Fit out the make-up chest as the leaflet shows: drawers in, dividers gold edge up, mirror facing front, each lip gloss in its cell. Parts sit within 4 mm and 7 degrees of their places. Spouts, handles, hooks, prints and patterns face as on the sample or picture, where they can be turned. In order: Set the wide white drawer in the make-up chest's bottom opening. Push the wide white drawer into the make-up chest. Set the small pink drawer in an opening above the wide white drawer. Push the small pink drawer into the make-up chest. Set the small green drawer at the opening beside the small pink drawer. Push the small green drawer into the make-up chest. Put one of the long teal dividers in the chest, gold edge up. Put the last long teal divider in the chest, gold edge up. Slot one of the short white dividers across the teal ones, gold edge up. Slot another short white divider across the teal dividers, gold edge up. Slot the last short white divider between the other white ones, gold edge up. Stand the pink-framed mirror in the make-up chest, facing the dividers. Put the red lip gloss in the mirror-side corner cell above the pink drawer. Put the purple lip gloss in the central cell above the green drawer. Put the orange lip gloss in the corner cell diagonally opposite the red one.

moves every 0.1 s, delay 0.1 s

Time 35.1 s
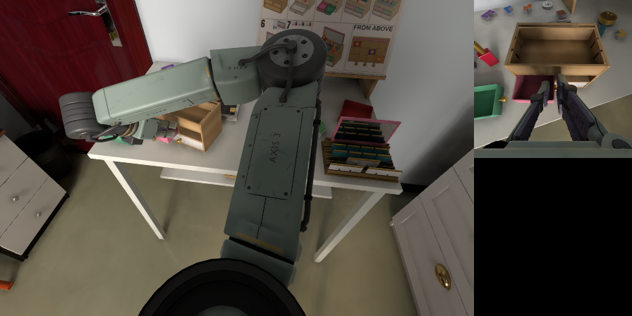C551 R452607369531571564590500456014e522545330

R467499481
R466511481500501500500
R478521488
R490525496
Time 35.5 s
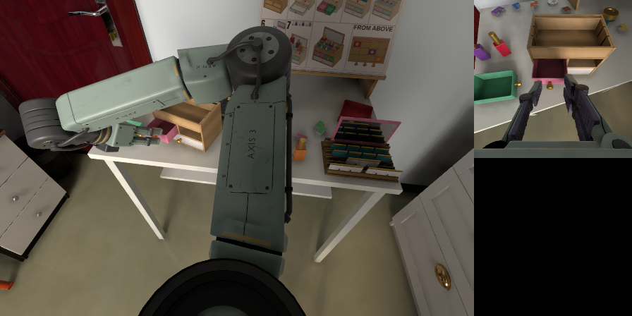C551 R440608361531571563590500456040e510545333

R500520503
R503512507
R505504511
R507501513
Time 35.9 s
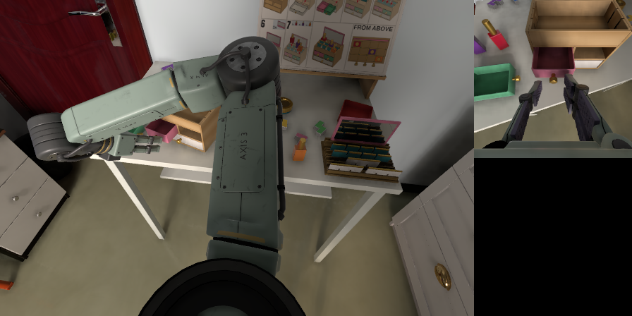C551 R439615363531571564590500456040e507549334

R509500517
R510500520
R509500519
R508500516
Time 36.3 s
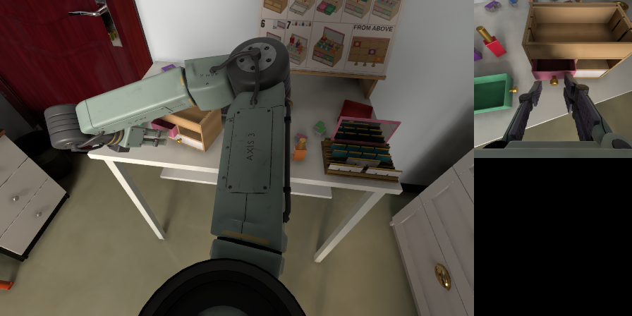C551 R443615369531571563590500456040e511549334

R506500512
R504500508
hold
hold
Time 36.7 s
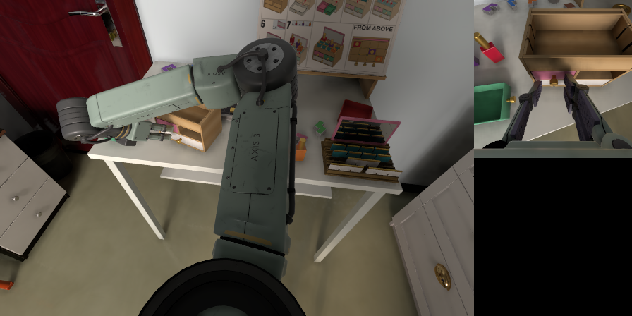C551 R445615374531571563590500456040e514549333

hold
hold
hold
R501499501
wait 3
R497496495
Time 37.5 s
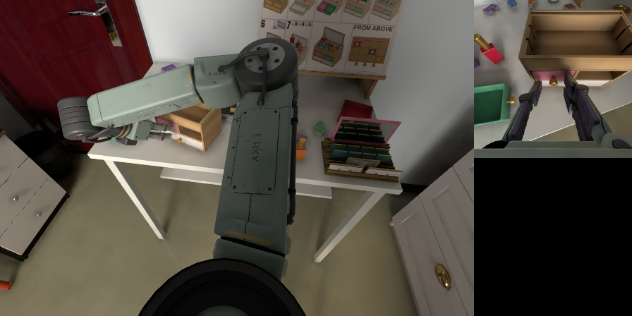C551 R445615374531571563590500456040e514549333

R493490489499499499500
R488484484497495499500
R486483485494491499500
R486484491492487499500
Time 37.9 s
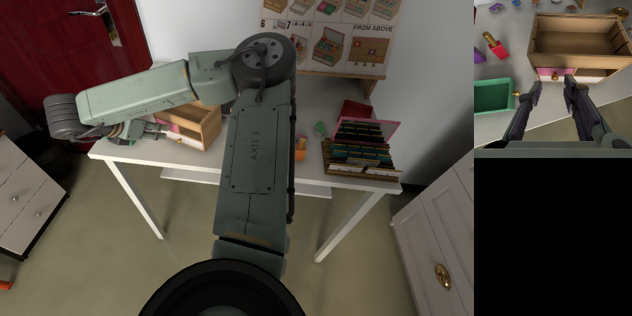C551 R442610370529572563592498460040e513547333

R488487499491485499480
R489489502491484499500
R490492503491484499500
R489494503492483500500
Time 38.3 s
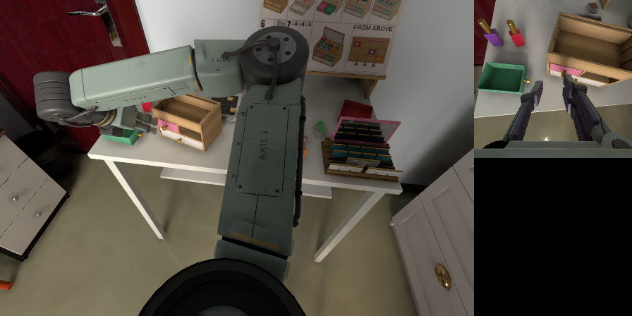C551 R437605369517579558598493481033e515545332

R489496504493483500500
R490497503494483500500
R490497503494482501500
R490498503494482501500
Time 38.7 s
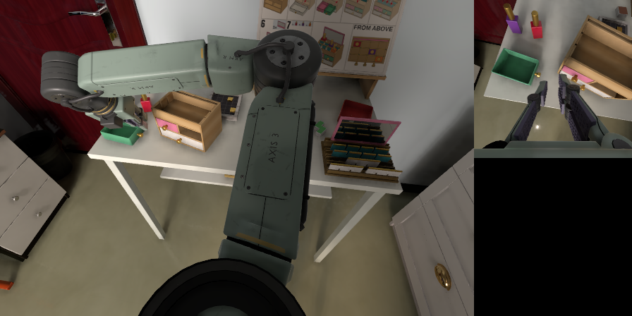C551 R433603370504585553600492505020e520546331

R490498504495482501500
R489498504496482501500
R489499503497481502500
R489500503497481502500
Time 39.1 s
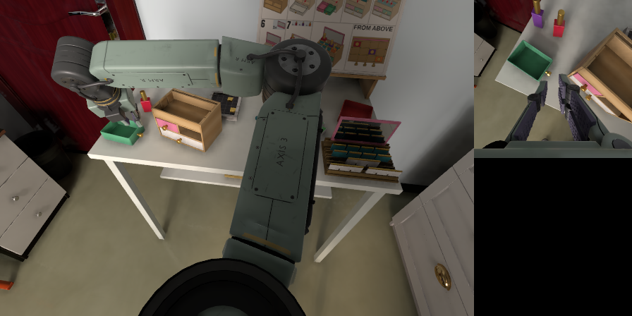C551 R429603372492588546596494528020e523549331

R490501503498481502500
R490503503499482503500
R490506503499482503500
R490508503500482503500
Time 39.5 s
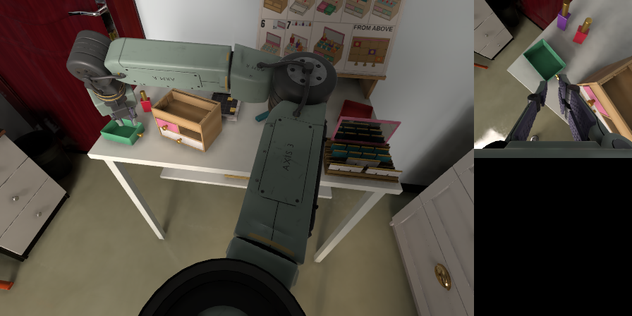C551 R424604373476589539583498556020e527554331

R489509503501481504500
R490510503501482504500
R490511503501482504500
R490511503502482505500
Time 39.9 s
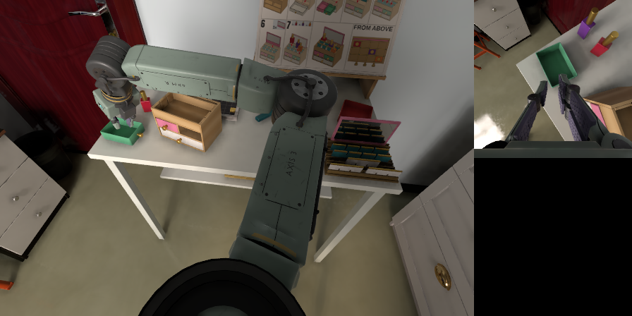C551 R420607374462587531566501575020e529561332

R490511503503483505500
R490510503504483505500
R490510503504484505500
R492508503503486505500
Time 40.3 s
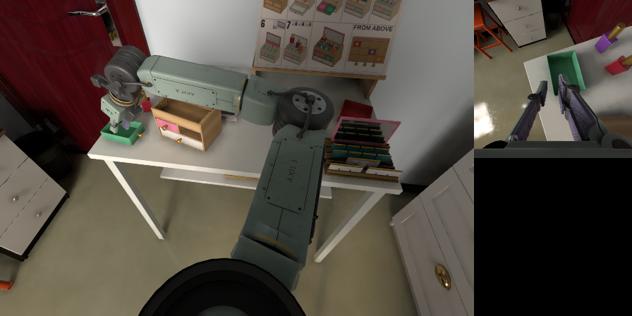C551 R415612375450583524545502589020e531570332

R494507502503489504500
R495505501502492503500
R497503501502495502500
R498501500501497502500
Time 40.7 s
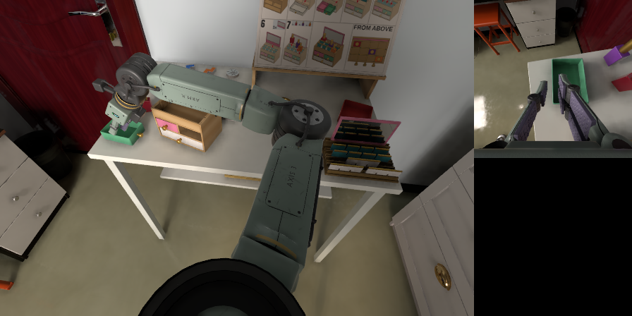C551 R413614376442580519531500595020e532576332

hold
R500500500500500500500
hold
R499502500
R496508501
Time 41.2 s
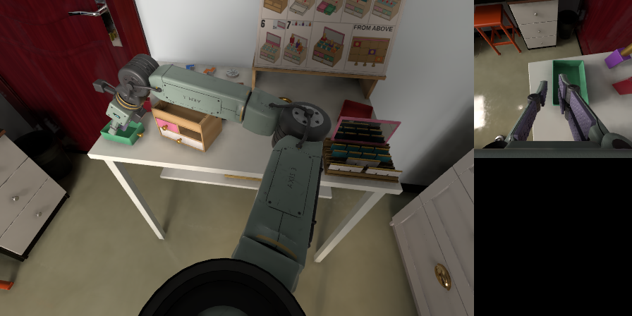C551 R413614376441579518530500595020e532577332

R494515502
R495519502
R497520502
R499517501
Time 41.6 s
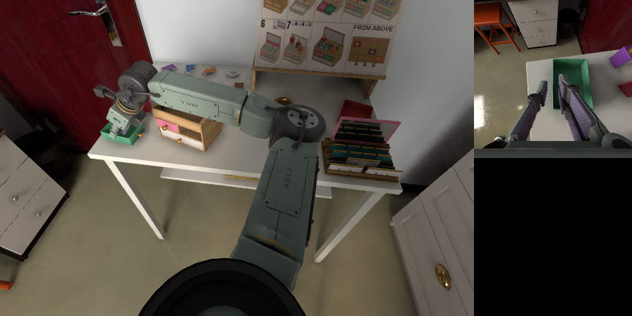C551 R411619377441579518530500596020e530580332

R500514500
hold
hold
R500501500
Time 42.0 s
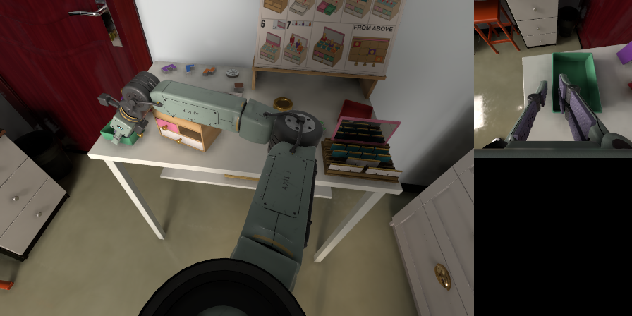C551 R410625377441579518530500595020e530583332

R500501500500500500480
hold
hold
hold
hold
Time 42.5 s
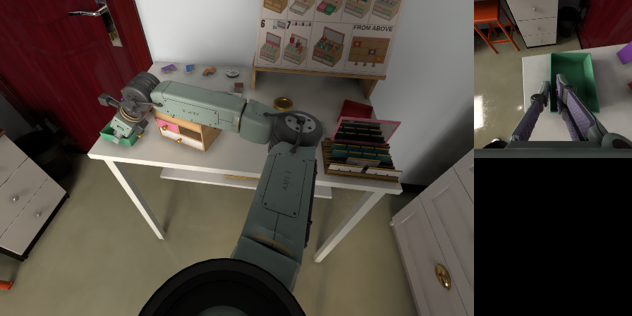C551 R411625377441579518530500595009e530583332

hold
hold
hold
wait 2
R501491498500502500500
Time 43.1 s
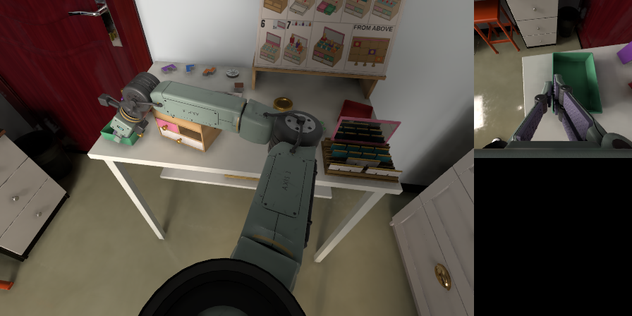C551 R411625377441579518530500595002e530583332

R501482495500505500500
R502476489500509500500
R503476484500514500500e504483499
R505479481500517500500
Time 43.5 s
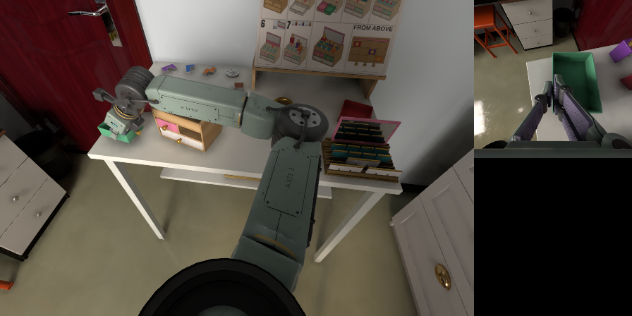C551 R411620375443579522536500593002e531579332

R505482480500518500500
R507483480500519500500
R508483482499519500500
R509483484499519500500
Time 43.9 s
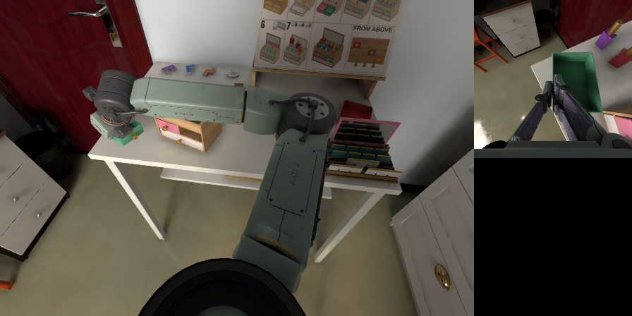C551 R414611366451579538562500579002e533572331

R509483485500519500500
R509483486500519499500
R510484487500519500500
R512486488500519500500
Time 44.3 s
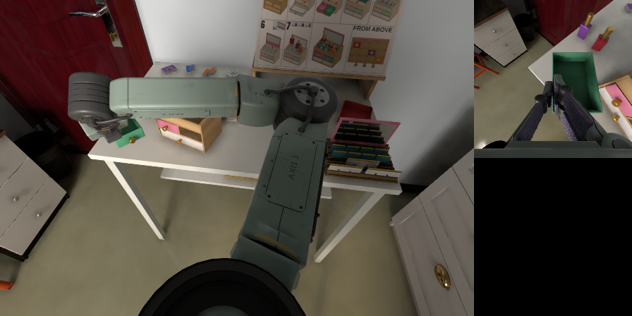C551 R418604360464579550581500559002e531565332

R513489490500518500500
R513492491500518499500
R514495492500519499500
R516498493500520500500
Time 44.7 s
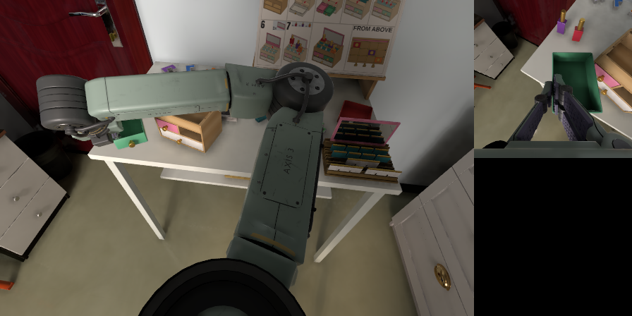C551 R423600355478579558593500536002e527558332

R517499494500519500500
R517500495499519500500
R518500496499519499500e492491500
R519501498500519499500e493490499
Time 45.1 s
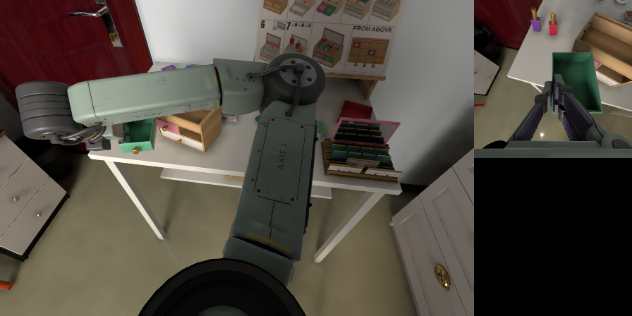C551 R429599353492579561599501512002e523555333

R519502499500519499500e494484497
R520505500500519500500e494480495
R521509501500519500500e497487497
R522513502500519500500e497495499
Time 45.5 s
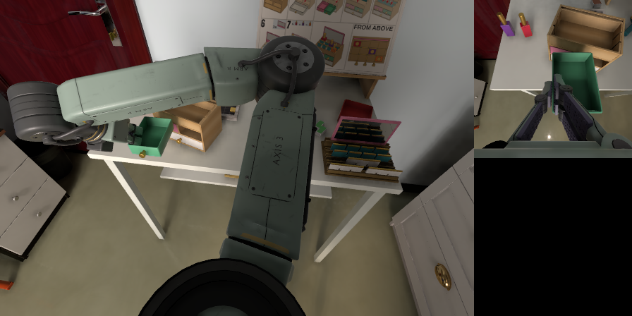C551 R439600353511579561598500482002e521548331

R522517504500517500500e499497499
R520520507500514500500e500492497
R517521509500511500500e502496498
R513518510499507500500
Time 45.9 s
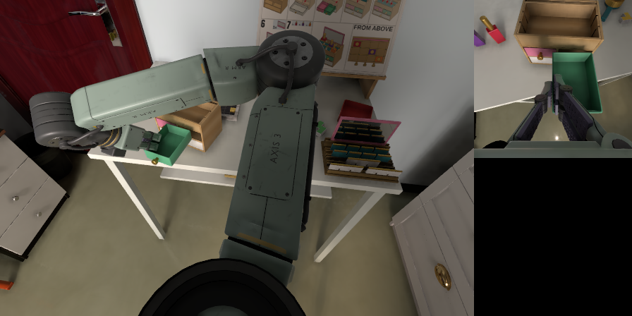C551 R447608355525579557592500460002e521546331

R508513508
R504507505500501500500
hold
hold
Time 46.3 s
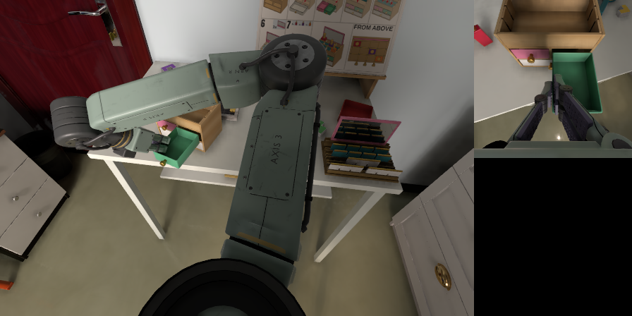C551 R450612358527579555590500456002e522547331

hold
R501500503
R502501506500500499500
R503501507
R503500505
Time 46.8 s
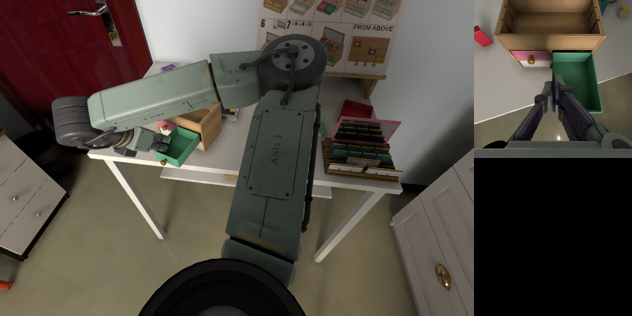C551 R450612358527579555590500456002e522547331

R503500505
R503500506
hold
hold
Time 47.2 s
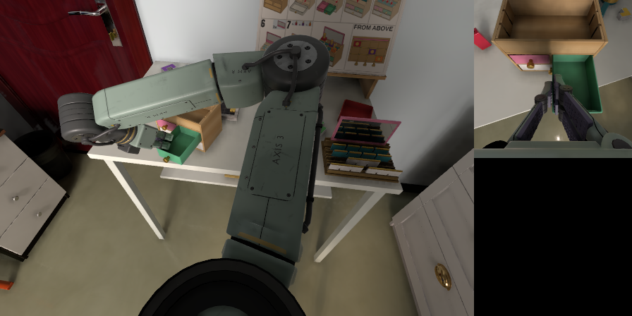C551 R452613361528579555590499456002e523547330

hold
R505500509
R509500517
R510500519
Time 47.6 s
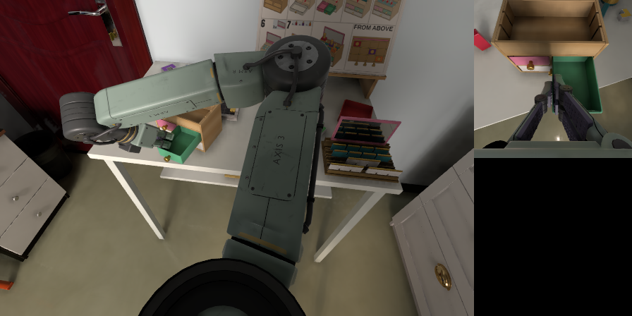C551 R452613362528579555590499456002e524547330

R507500514
R504499509
hold
hold
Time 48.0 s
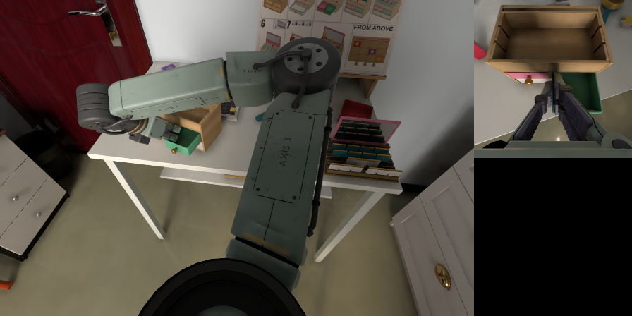C551 R456613369528579555590499455002e527548329

hold
hold
hold
R499500499
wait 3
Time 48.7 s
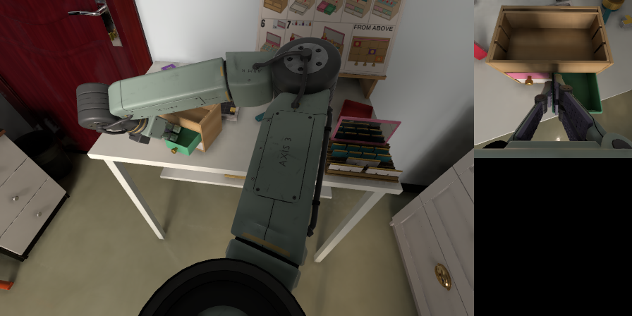C551 R455613369528579555590499456002e527548329

R500500500500501500510
R500500500500501500507
hold
hold
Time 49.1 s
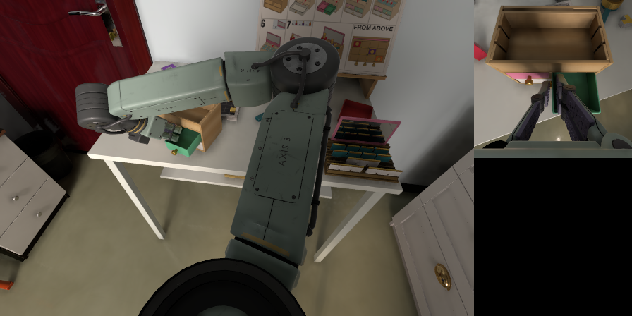C551 R455613369528579555589499455013e527548329

hold
hold
R500489499
R499479495500500500527
R499477484
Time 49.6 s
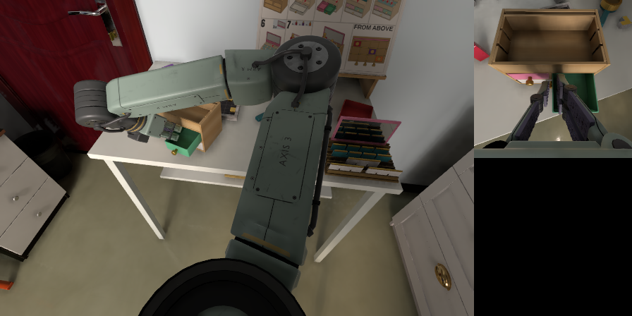C551 R455610368528579555589500455013e527547329

R499483471500499500500
R500494460
R501504457
R501516467
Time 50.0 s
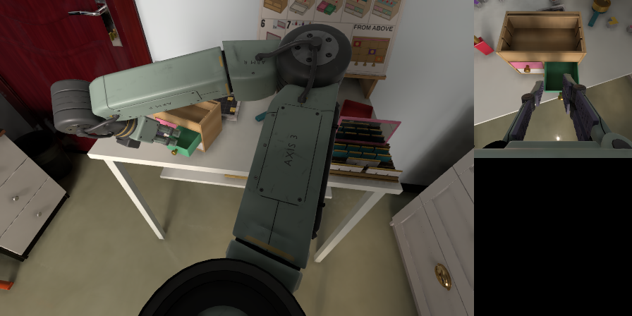C551 R455605356527579555590500456038e527542327

R502523481
R502523494
R503517503
R504509508
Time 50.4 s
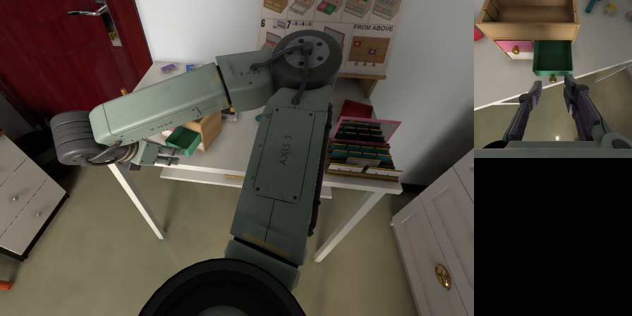C551 R456613349528578555590500456040e526545329

R506503511
R508500515
R510500520
R511500522
